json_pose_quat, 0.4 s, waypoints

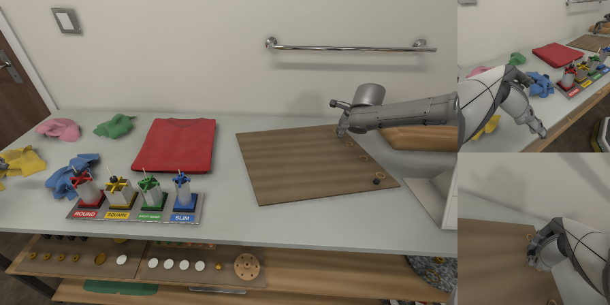R 700 -634 54, 6 1 -100, 72 -69 4, 10, tips 16 37 134, 26 63 136, 7 63 135, -12 47 60. L 640 489 147, -26 -42 -87, -85 53 0, 104, tips 9 10 133, 25 -112 135, 7 -113 135, -11 -113 131. Base. Head -15 40. Camera 138 -22 537, 74 -20 -64, -26 -97 0
{"right": {"position": [0.700, -0.634, 0.054], "rotation": [0.008, 0.919, 0.393, 0.031], "gripper": 0.010, "thumb": [0.016, 0.037, 0.134], "index": [0.026, 0.063, 0.136], "middle": [0.007, 0.063, 0.135], "ring": [-0.012, 0.047, 0.060]}, "left": {"position": [0.640, 0.489, 0.147], "rotation": [0.226, 0.467, -0.846, 0.126], "gripper": 0.104, "thumb": [0.009, 0.010, 0.133], "index": [0.025, -0.112, 0.135], "middle": [0.007, -0.113, 0.135], "ring": [-0.011, -0.113, 0.131]}, "base": [0.000, 0.000, 0.000], "head": [-0.260, 0.695]}

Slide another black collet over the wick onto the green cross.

{"right": {"position": [0.676, -0.488, 0.080], "rotation": [0.002, 0.902, 0.430, 0.029], "gripper": 0.000, "thumb": [0.017, 0.047, 0.131], "index": [0.025, 0.056, 0.134], "middle": [0.006, 0.060, 0.134]}, "left": {"position": [0.640, 0.490, 0.147]}}
